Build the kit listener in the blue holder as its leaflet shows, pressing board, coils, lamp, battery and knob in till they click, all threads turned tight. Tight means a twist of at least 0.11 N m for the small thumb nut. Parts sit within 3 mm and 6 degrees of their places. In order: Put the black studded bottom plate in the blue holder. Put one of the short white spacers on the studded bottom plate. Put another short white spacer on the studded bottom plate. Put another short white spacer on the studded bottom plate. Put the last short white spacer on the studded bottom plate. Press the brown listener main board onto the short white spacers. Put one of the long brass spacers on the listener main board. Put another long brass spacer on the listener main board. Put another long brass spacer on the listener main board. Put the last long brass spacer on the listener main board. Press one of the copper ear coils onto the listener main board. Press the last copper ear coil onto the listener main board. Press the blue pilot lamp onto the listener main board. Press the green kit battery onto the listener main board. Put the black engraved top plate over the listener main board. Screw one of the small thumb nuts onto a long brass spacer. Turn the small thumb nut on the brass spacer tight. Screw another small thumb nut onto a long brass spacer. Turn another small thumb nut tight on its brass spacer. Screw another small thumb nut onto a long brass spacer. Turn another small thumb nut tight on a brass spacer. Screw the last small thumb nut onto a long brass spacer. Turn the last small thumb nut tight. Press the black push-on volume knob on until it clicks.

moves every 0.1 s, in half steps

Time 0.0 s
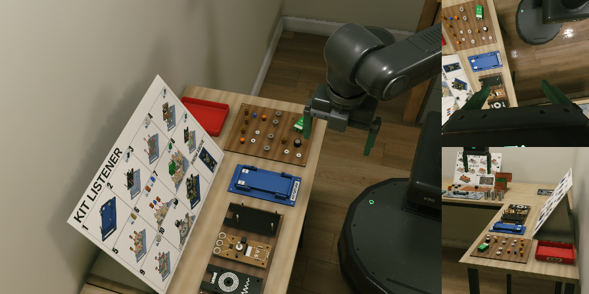C551 R545683398500600500591500460110e632612428

R502500501500500500462
R496506498500506500500
R486518498500516500500
R471534497500530500500
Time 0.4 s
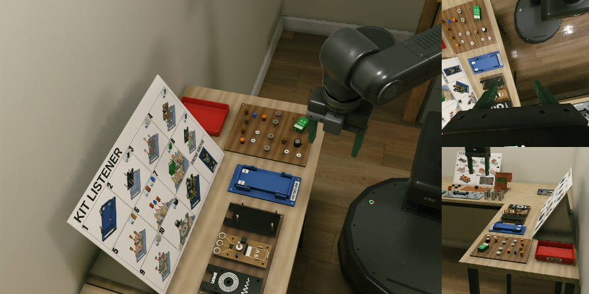C551 R543685398500600500589500454079e630612427

R455550494500544500500
R447562493500552500500
R443566492500556500500
R443566492499558502500
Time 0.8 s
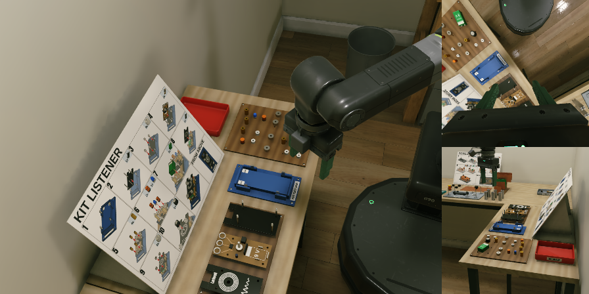C551 R530699396501600500562500421072e618616422

R443566492499558502500
R445566492499556502500
R445566492500556500500
R444566494500558500500
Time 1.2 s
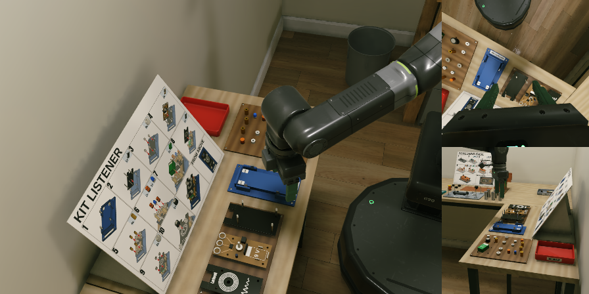C551 R518714394501600500523500403072e603622416

R444566494501558503500
R445564492501556503500
R447562491499554502500
R455552494499546502500
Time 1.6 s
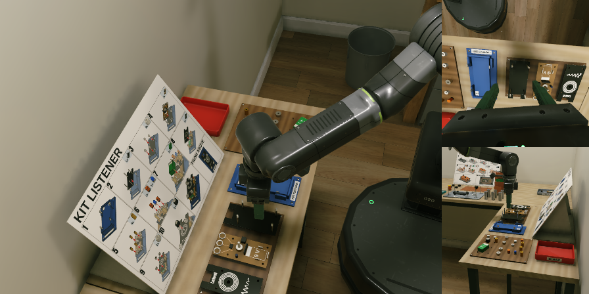C551 R505729393500600500481500402072e589631411

R468536498499532502500
R483518499500518500500
R496506500
hold
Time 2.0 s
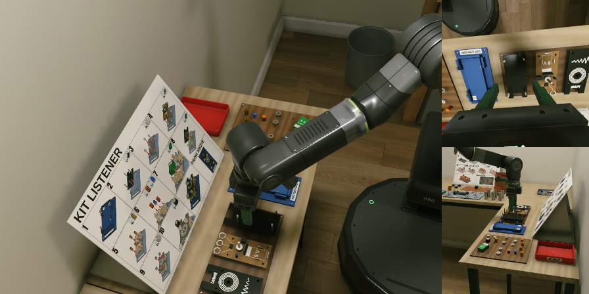C551 R501733392501600500470500405072e584636410

R504498500499500502500
hold
R502498501
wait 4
R504496502
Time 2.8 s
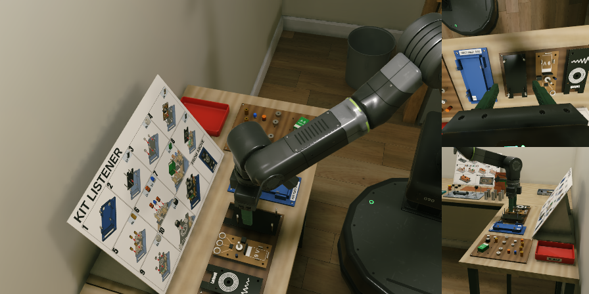C551 R502733392500600500470500405072e584636410

hold
R504496502
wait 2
R502500501
R502514501
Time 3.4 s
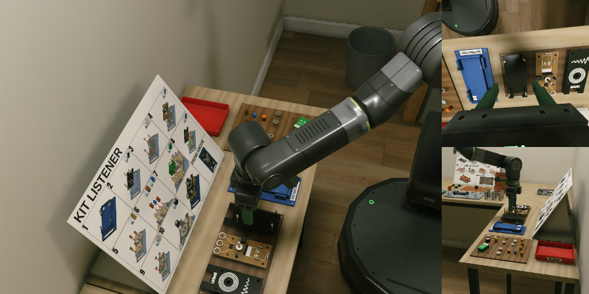C551 R502733392500600500470500405072e584635410

R500530500
R498546499
R498554499
R500546500
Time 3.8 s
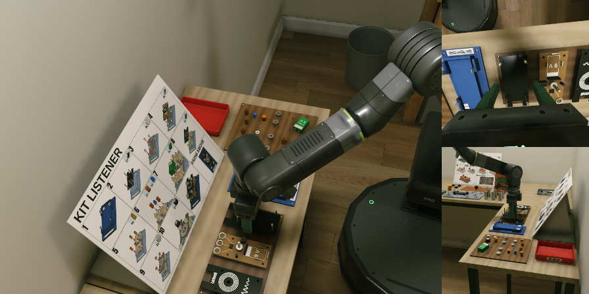C551 R501743392500600500470500405072e581639408

R502532501
R502514501
hold
hold
R504498502500500500460
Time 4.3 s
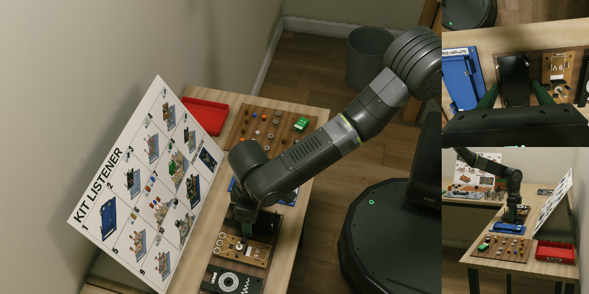C551 R501747392500600500470500405072e579641408

R504498502500500500460
R502498501500500500460
R502498501500500500460
R502498501500500500490
R502498501500500500490
R502498501500500500490
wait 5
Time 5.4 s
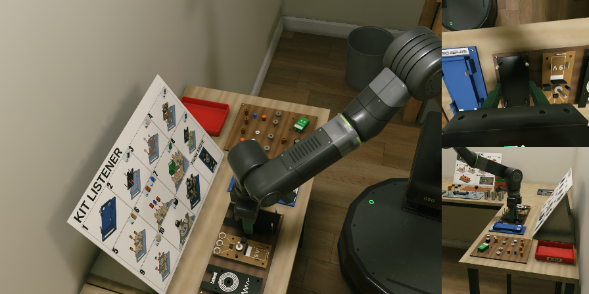C551 R501747392500600500470500405057e579641408

R502482501
R504468506
R510464524
R518470546
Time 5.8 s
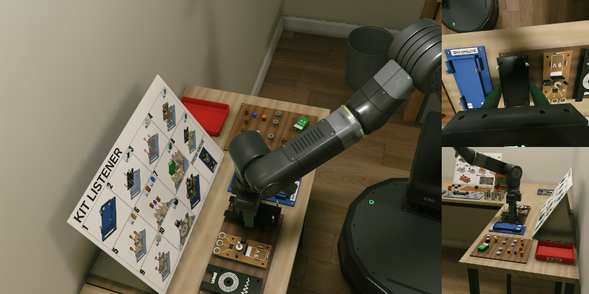C551 R502741396500600500470500405057e581638410

R525482566
R528492579
R528498583
R526498578
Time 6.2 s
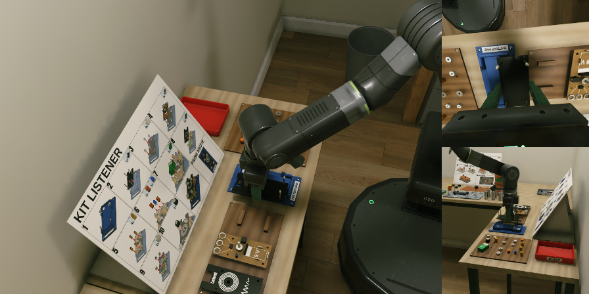C551 R507740410500600500470500405057e585632418

R521496560
R516498541
R509498521
hold
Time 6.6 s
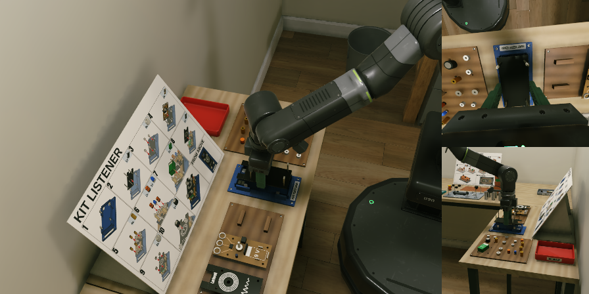C551 R510740420500600500470500405057e587630422

hold
hold
hold
R503510499
R503520499
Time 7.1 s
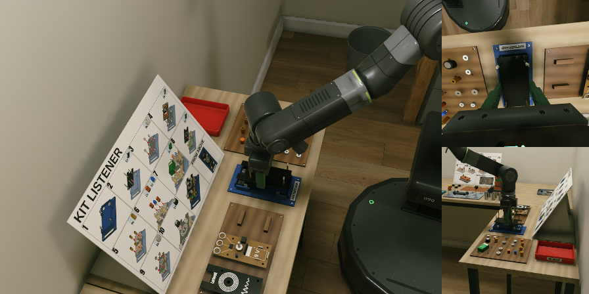C551 R510740420500600500470500405057e587630422

R503524499
R503520499
R502518501
R502514501
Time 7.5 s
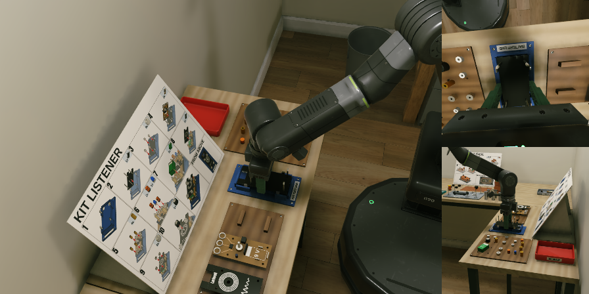C551 R510745419500600500470500405057e585632421

hold
R502500501
hold
hold
R502498501500500500510
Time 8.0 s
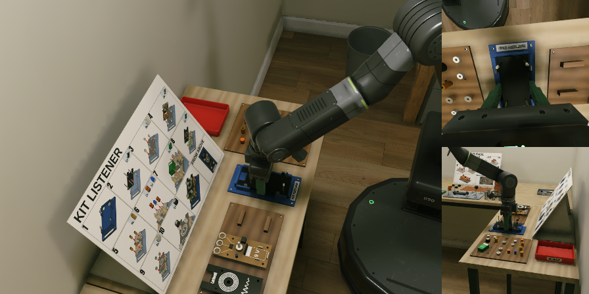C551 R510747420500600500470500405057e584633421

R503498499500500500509
hold
hold
hold
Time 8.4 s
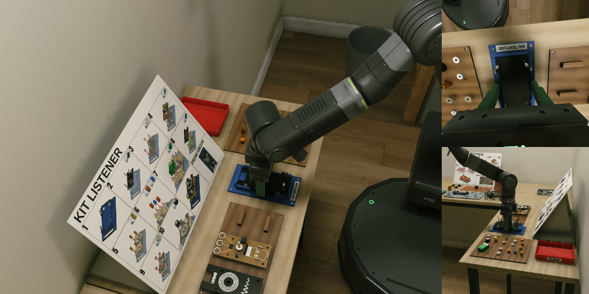C551 R510747419500600500470500405066e584633421

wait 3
R502482501
R502460501
R503434503
R506422507
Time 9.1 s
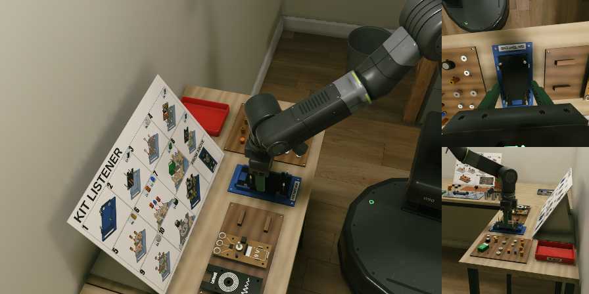C551 R510739420500600500470500405066e588630422

R519438523
R534468542500500500460
R549496564500500500460
R560514579500500500460
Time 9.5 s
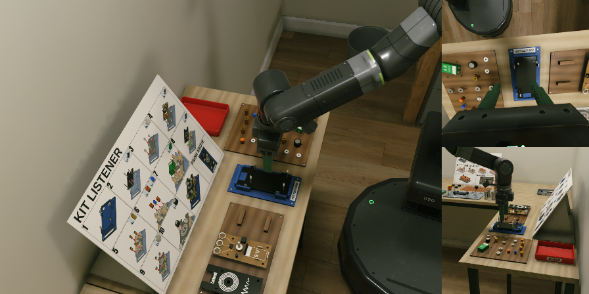C551 R516731428500600500470500405066e596624427

R562524582
R553530570
R536536545500500500472
R518536520
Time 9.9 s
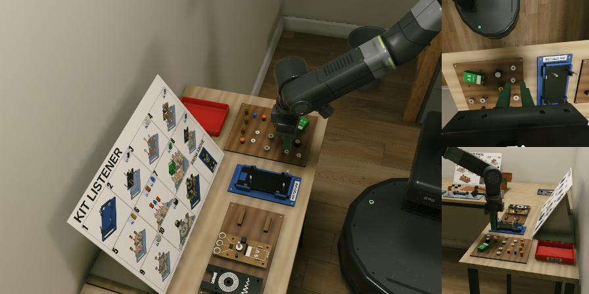C551 R527737443500600499470499405020e600622433

R507522505
hold
hold
hold
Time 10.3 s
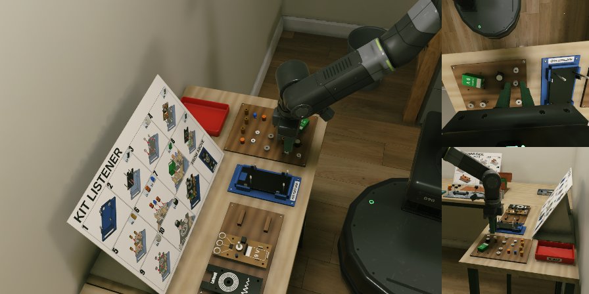C551 R528740444500600500470500405020e598622433

hold
hold
hold
R501500498
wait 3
R500516500
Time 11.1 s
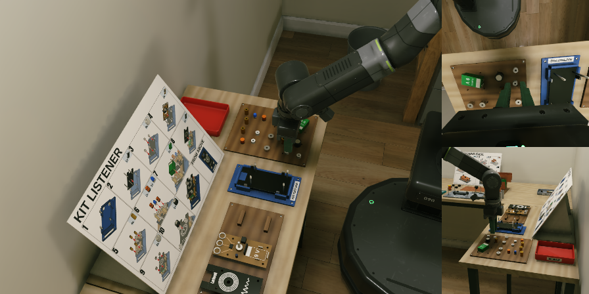C551 R528740443500600500470500405020e598622433

R499530502
R502534501
R503526499
R503516499
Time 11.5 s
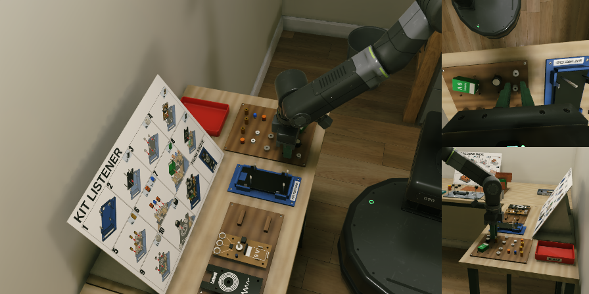C551 R527748443500600500470500405020e594625433

hold
hold
R500498500500500500480
R500498500
hold
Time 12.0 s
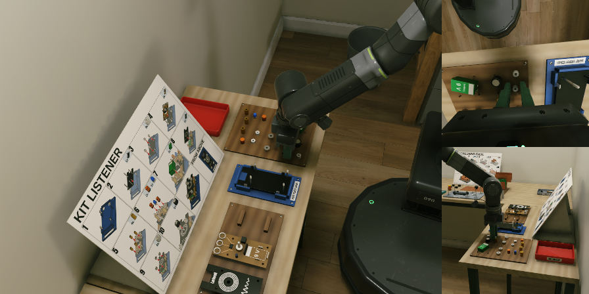C551 R527748444500600500470500405020e593625433

hold
hold
hold
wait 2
R503482499
